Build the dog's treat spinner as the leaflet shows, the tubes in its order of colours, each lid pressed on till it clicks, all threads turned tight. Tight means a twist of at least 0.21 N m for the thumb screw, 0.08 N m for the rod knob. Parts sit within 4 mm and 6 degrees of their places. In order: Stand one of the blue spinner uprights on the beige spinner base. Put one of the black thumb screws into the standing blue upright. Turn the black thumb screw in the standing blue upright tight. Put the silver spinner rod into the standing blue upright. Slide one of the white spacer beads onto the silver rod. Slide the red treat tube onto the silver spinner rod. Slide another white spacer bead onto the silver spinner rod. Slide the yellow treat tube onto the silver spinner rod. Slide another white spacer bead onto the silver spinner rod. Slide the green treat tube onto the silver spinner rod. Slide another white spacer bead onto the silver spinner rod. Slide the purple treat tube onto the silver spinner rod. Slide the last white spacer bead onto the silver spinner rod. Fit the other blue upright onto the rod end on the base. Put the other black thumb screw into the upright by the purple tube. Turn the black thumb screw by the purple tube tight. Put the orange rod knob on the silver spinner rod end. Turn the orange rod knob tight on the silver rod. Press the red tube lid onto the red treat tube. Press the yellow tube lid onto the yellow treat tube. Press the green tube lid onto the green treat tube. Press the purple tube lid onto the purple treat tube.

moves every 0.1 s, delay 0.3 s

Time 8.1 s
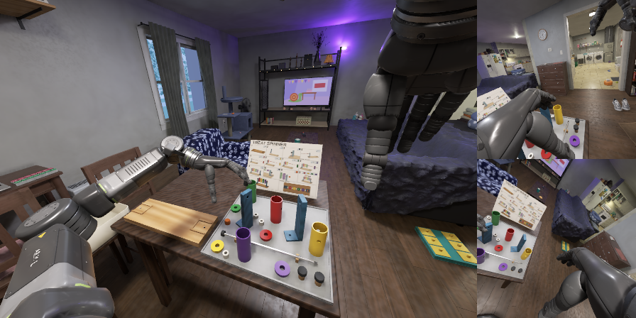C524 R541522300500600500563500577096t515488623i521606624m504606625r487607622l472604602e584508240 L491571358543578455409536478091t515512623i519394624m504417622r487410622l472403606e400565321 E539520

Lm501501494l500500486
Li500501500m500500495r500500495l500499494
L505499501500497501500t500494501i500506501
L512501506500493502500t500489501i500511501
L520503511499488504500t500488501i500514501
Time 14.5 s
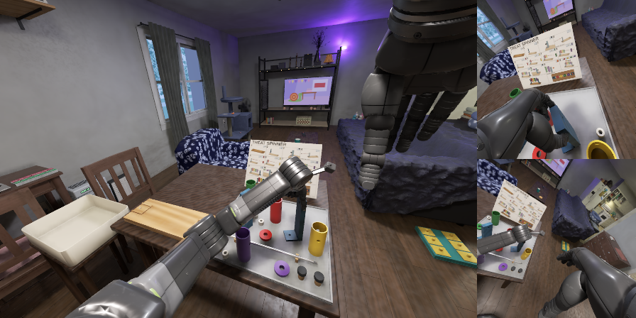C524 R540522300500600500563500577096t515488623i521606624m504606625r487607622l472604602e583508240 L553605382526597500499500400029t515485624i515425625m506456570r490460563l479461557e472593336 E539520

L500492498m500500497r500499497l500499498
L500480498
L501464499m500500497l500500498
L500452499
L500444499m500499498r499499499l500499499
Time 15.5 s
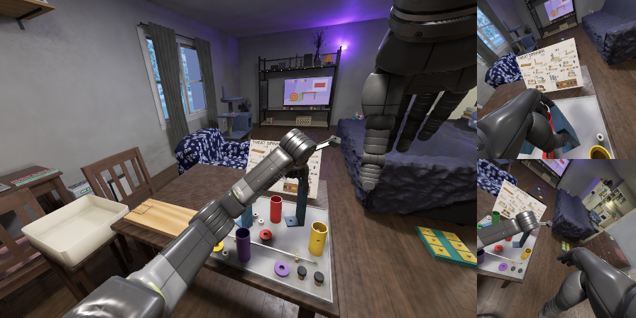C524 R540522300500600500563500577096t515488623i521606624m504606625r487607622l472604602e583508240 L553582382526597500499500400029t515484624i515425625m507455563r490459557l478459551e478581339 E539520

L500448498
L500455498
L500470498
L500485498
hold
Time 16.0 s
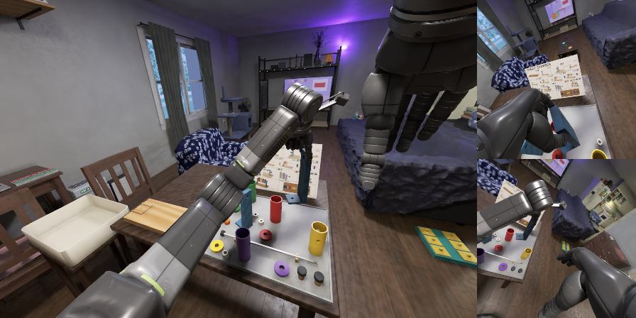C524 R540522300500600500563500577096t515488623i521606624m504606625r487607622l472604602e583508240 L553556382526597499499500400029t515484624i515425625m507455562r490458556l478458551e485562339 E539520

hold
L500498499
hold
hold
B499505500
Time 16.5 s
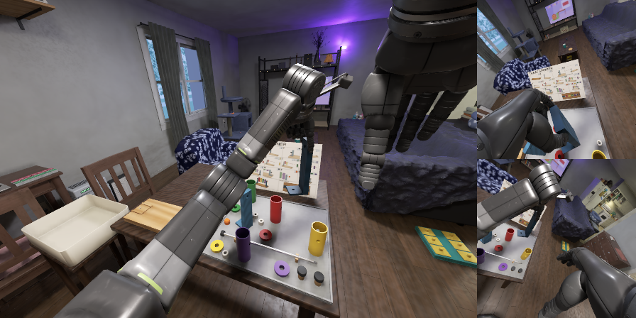C524 R540522300500600500563500577096t515488623i521606624m504606625r487607622l472604602e583508240 L553548382526597500499500400029t515484624i515425625m507455562r490458556l478458551e487557338 E539520

B497513500
B495524500
B493533501
B491542501
B490548501
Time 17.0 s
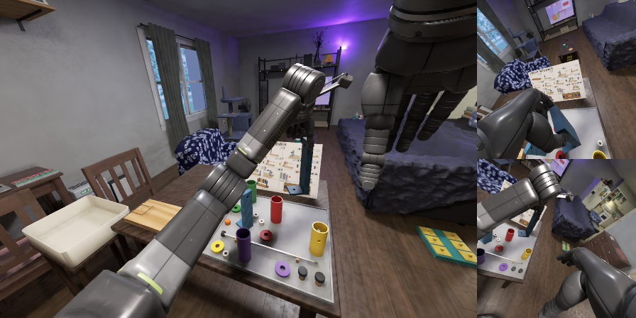C524 R540522300500600500563500577096t515488623i521606624m504606625r487607622l472604602e582508240 L553548382525597500499500400029t515484624i515425625m507455562r490458556l478458551e486557339 E539520

B489555500
B488559500
B487561501
B487561501
B487562501
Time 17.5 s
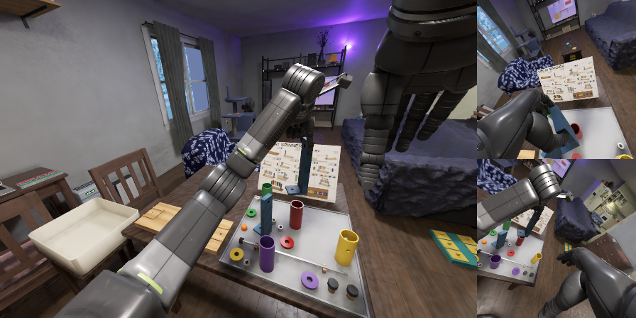C524 R540522300500600500563500577096t515488623i521606624m504606625r487607622l472604602e583508240 L553548382526597500499500400029t515484624i515425625m507455562r490458556l478458551e487557339 E539520

B488560501
B488556501
B489551501
B491544500
B493536500
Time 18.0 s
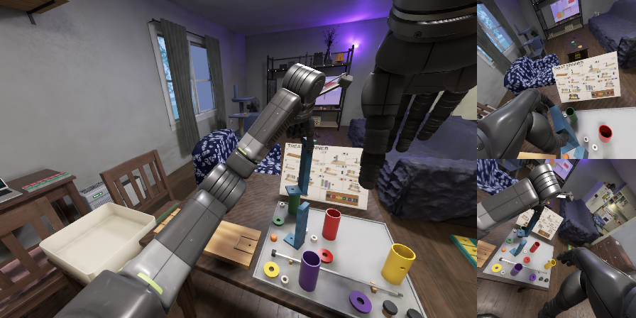C524 R540522300500600500563500577096t515488623i521606624m504606625r487607622l472604602e584508239 L553548382526597500499500400029t515484624i515425625m507455562r490458556l478458551e487557338 E539520

B494528500
B496518501
B498508501
hold
hold
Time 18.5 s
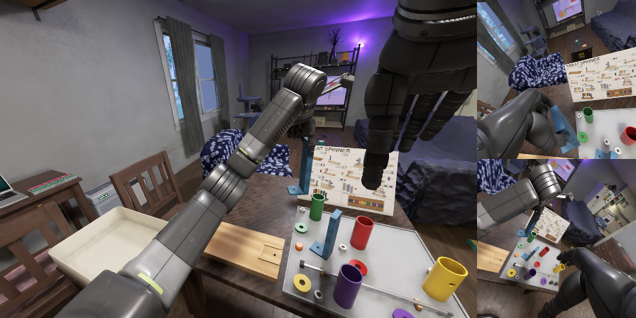C524 R541522299500600500564500577096t515488623i521606624m504606625r487607622l472604602e585508239 L554548382526597500499500400029t515484624i515425625m507455562r490458556l478458551e488556338 E539520

hold
hold
hold
hold
hold
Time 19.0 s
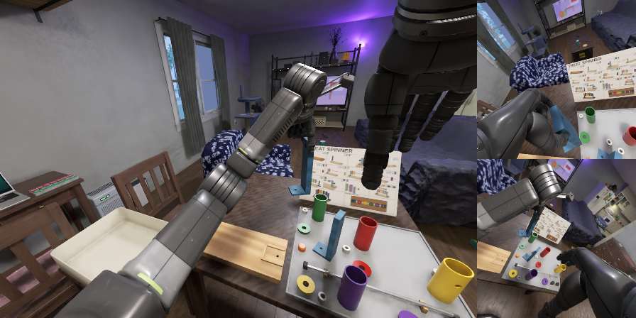C524 R541522299500600500564500577096t515488623i521606624m504606625r487607622l472604602e583508240 L553548382526597500499500400029t515484624i515425625m507455562r490458556l478458551e487556339 E539520

hold
L488503500500501500500
L473508503500502500500
L457513506500503500500
R498499499 L450516507500505500500
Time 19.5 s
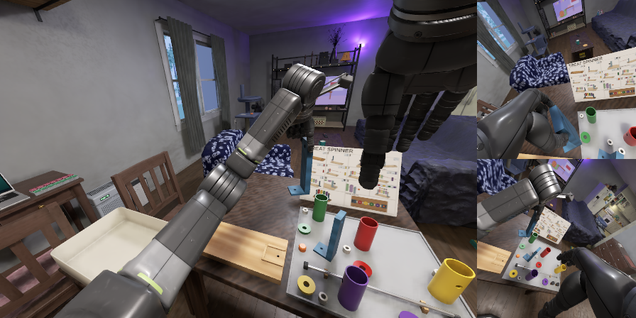C524 R540522300500600500563500577096t515488623i521606624m504606625r487607622l472604602e583508239 L553548382526597500499500400029t515484624i515425625m507455562r490458556l478458551e487557338 E539520

L446517507500505500500e447521510
L446518507500505500500e437514507
L446517507500505500500e434509503
L446517506500505500500e438512497
L446518506499505500500
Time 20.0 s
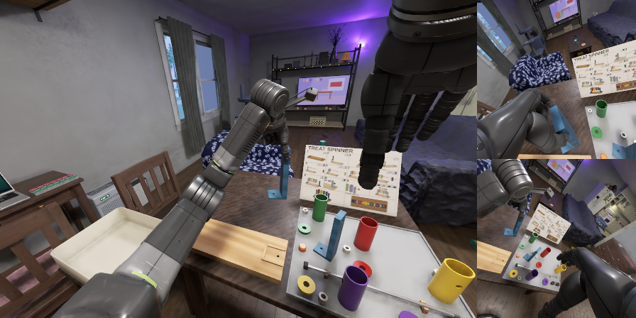C524 R540522300500600500563500577096t515488623i521606624m504606625r487607622l472604602e583508239 L533555385526597498493500400029t515484624i515425625m507455562r490458556l478458551e469567343 E539520

L446518507499505500500
L446518507500505500500
L446517507500505500500
L446517507500505501500
L445518507499505501500
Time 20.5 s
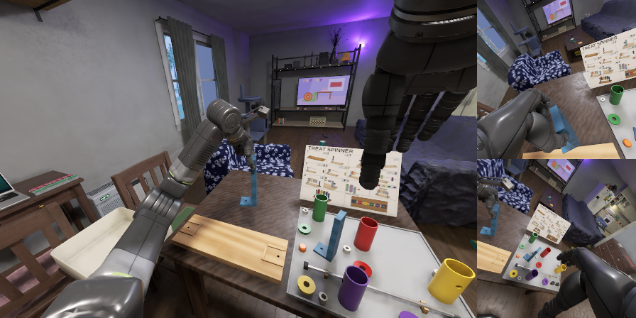C524 R541522300500600500563500577096t515488623i521606624m504606625r487607622l472604602e584508239 L507565389526596496485500401029t515484624i515425625m507455562r490458556l478458551e440573342 E539520

L446518507500504500500
L447517507500504500500
L451516507500504500500e458488472
L456513506500504500500e470493477
L457513506500504500500e483509483
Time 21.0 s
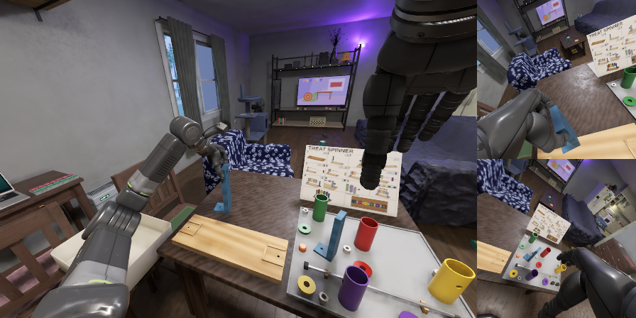C524 R541522300500600500563500577096t515488623i521606624m504606625r487607622l472604602e584508239 L480575394525597494477500403029t515484624i515425625m507455562r490458556l478458551e415575331 E539520

L453515506500504501500e492522487
L448519507500505501500e497528489
L446519507500505500500
L445519507500505500500
L446519506500504501500
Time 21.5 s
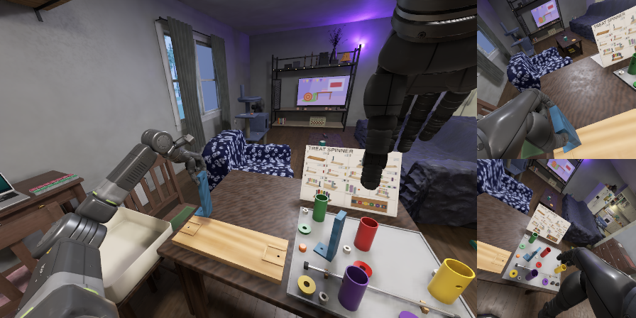C524 R541522300500600500563500577096t515488623i521606624m504606625r487607622l472604602e584508240 L457583398525597492470500405029t515484624i515425625m507455562r490458556l478458551e402576321 E539520

L454519504500504501500
L471518499500504501500
L487514496
L497507496501501501500
hold
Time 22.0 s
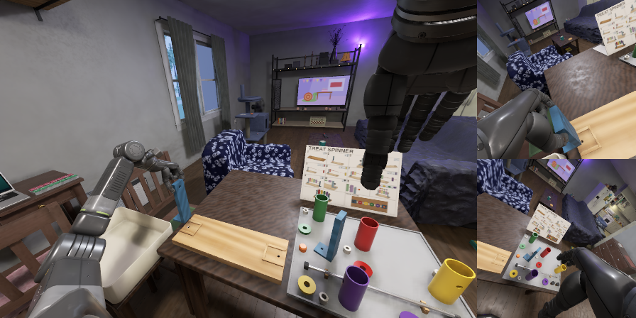C524 R541522300500600500563500577096t515488623i521606624m504606625r487607622l472604602e585508239 L431593401524596490462500407029t515484624i515425625m507455562r490458556l478458551e401585317 E539520

hold
L500498499
hold
hold
hold
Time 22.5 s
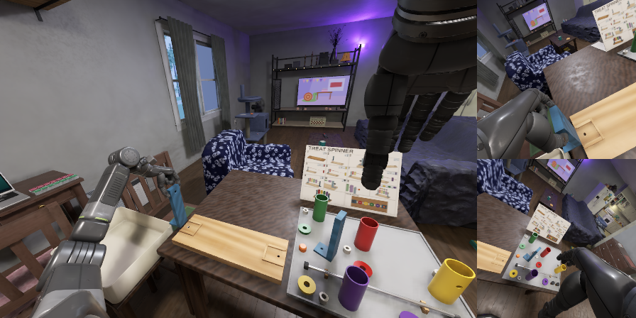C524 R541522299500600500563500577096t515488623i521606624m504606625r487607622l472604602e585508239 L427597400524597491460501408029t515484624i515425625m507455562r490458556l478458551e401588316 E539520

L502501497500500499500
L504503496500500498500
L507504495499499497500
L510502494
L512500493
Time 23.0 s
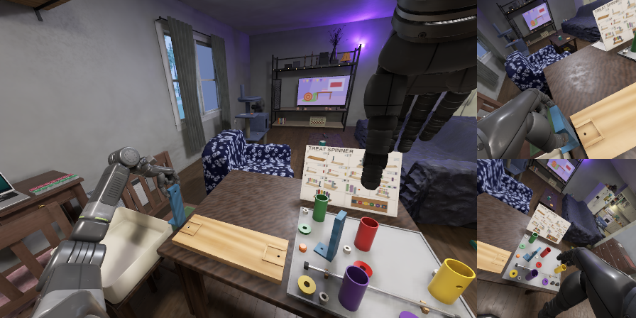C524 R541522300500600500563500577096t515488623i521606624m504606625r487607622l472604602e584508239 L427598400524597491460501408029t515484624i515425625m507455562r490458556l478458551e402589316 E539520

L514499493
L515498493
L516498492
L518498491
L520499491
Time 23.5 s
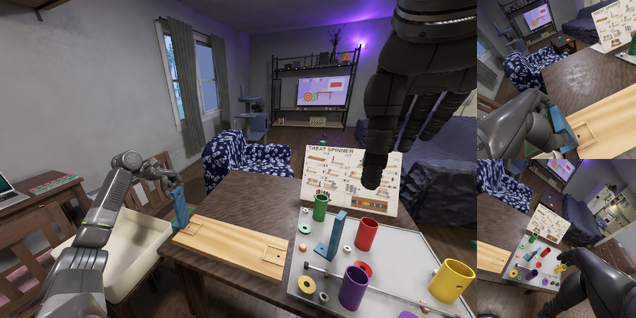C524 R541522300500600500563500577096t515488623i521606624m504606625r487607622l472604602e584508239 L432599398526596490461501408029t515484624i515425625m507455562r490458556l478458551e402592315 E539520

L518499492
L515498493
L511498494
L508499495
L505500497
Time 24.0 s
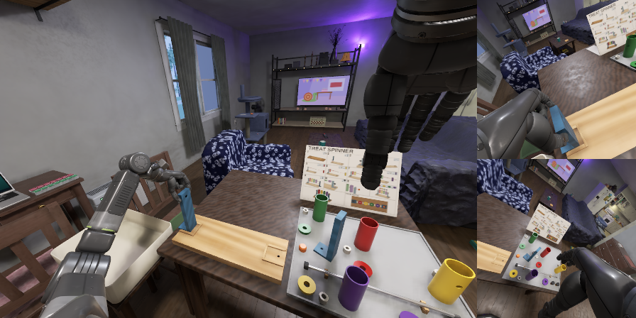C524 R541522300500600500563500577096t515488623i521606624m504606625r487607622l472604602e584508239 L440599394526596490461501408029t515484624i515425625m507455562r490458556l478458551e403595314 E539520

L502501499
hold
Lt501478496i503523495r500499500
hold
hold
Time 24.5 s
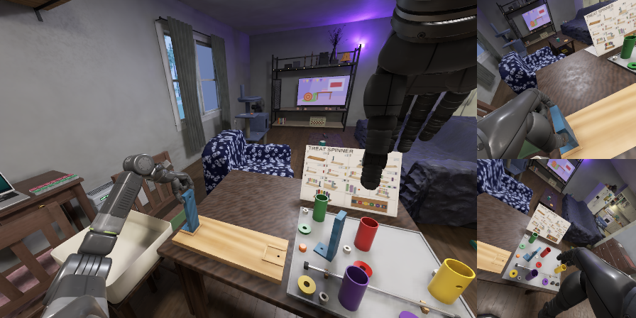C524 R541522300500600500563500577096t515488623i521606624m504606625r487607622l472604602e584508239 L444600393526596490461501408029t515484624i515425625m507455562r490458556l478458551e404597313 E539520

hold
L501500499t500483497i501517496
Lt500494499i500506499
Lt500501500i500499500
Li501499500
Lt500502500i500498500
Lt500502500i500498500
Lt500505500i500494500m500500502r500501501l500501501
Lt500506500i500492500m500501506r500500503l500502504
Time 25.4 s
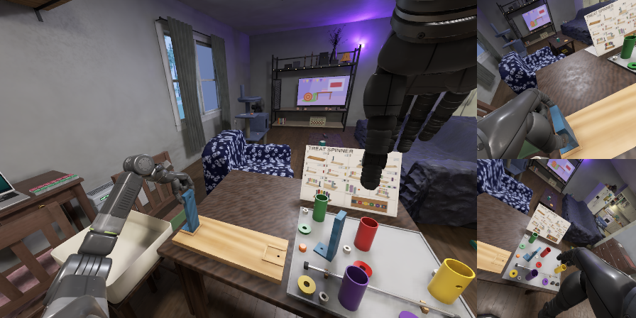C524 R541522300500600500563500577096t515488623i521606624m504606625r487607622l472604602e584508240 L444600393527596490461501408032t515486624i515423626m507455562r490457556l478458551e404597313 E539520

Lt500504500i500494500m500502507r500501504l500501503
Lm500501507l501502503
Lm499500506r500503504l501501504
Lr500502504l501501504
hold
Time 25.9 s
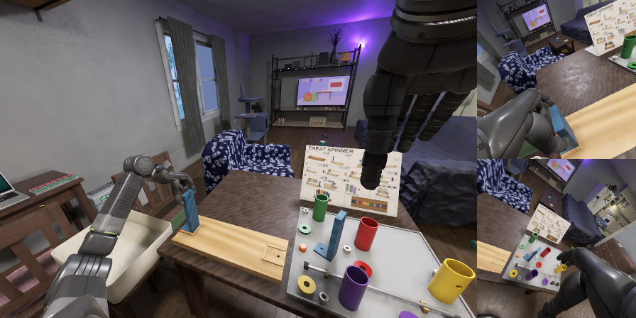C524 R541522300500600500563500577096t515488623i521606624m504606625r487607622l472604602e584508240 L444600393527596490461501408041t514492624i515415626m507457568r490458559l478460554e404597313 E539520

Lr500500502
Lr500500502l500500501
hold
E492503
E468513
E434527
E404539
